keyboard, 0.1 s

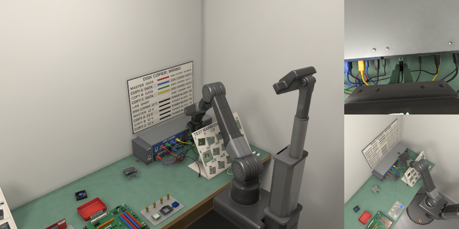R 93 1084 1869, -22 94 26, 76 0 65, 10. Base. Camera 1189, -2 44 90, 100 4 0

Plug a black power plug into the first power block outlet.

> a3 w3 x10
